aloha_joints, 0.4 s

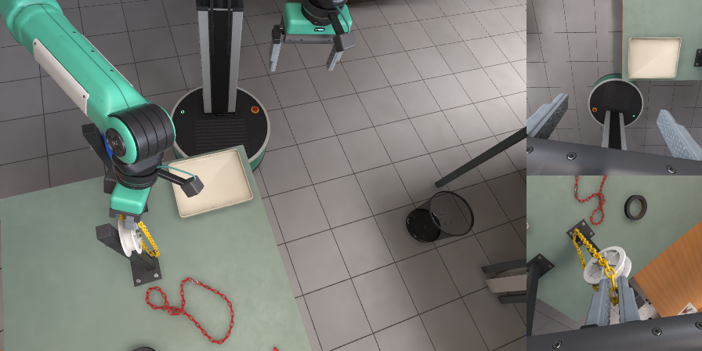R joints 96 22 -96 60 -107 84 -38, 823 -226 1253, 32 -26 -91, 92 -17 37, 10. L joints 105 33 -86 100 -75 100 -111, 561 117 1363, 0 0 -100, 0 -100 0, 110. Torso joints 853. Camera 1006 -81 1851, -38 16 -91, 12 98 13
[1.832, 0.569, -1.493, 1.742, -1.316, 1.746, -1.938, 1.00, 1.669, 0.389, -1.675, 1.056, -1.876, 1.466, -0.665, 0.09, 0.853]

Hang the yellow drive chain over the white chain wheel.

[1.832, 0.570, -1.493, 1.744, -1.316, 1.746, -1.937, 1.00, 1.620, 0.284, -1.634, 0.817, -1.911, 1.378, -0.325, 0.00, 0.854]
